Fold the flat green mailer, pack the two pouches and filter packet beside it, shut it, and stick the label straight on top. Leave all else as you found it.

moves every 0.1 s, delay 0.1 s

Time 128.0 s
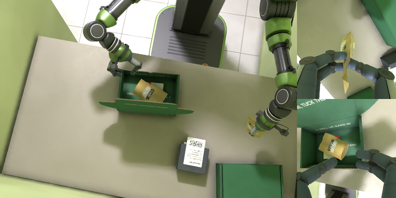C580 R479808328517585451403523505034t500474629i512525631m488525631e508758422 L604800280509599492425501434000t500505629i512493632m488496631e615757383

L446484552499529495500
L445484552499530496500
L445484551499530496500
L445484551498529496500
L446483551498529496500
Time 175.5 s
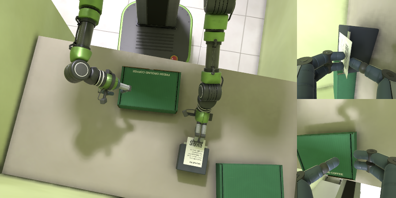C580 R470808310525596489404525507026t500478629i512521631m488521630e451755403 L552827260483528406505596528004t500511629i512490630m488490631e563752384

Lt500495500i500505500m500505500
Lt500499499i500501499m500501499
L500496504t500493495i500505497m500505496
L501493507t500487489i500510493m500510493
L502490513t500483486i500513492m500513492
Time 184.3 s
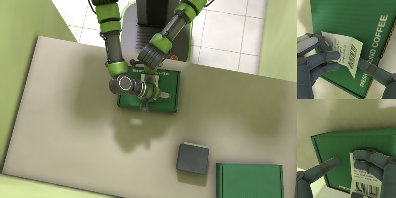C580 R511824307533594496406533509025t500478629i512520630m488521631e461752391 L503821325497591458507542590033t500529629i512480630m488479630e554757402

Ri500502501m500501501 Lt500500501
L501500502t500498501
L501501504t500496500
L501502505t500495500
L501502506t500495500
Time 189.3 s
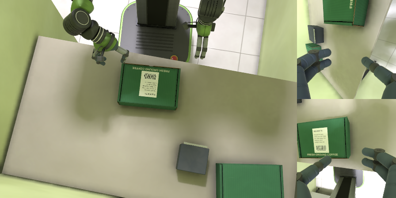C580 R466793337514594468401516504060t500461638i512538639m488538638e457757440 L553806352493575434508567574060t500539637i512462639m488462639e574747460

hold
hold
hold
hold
hold
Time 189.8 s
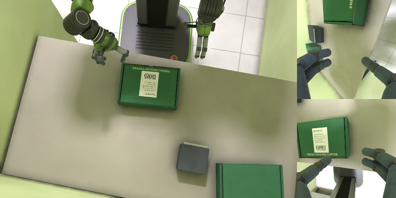C580 R466793338514594468401516504060t500461638i512538639m488538638e457757440 L553806352493575434508567574060t500539637i512462639m488462639e574747460

hold
hold
hold
hold
hold
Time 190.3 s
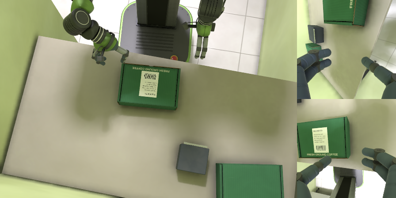C580 R466793338514594468401516504060t500461638i512538639m488538638e457757440 L553806352493575434508567574060t500539637i512462639m488462639e574747459

done
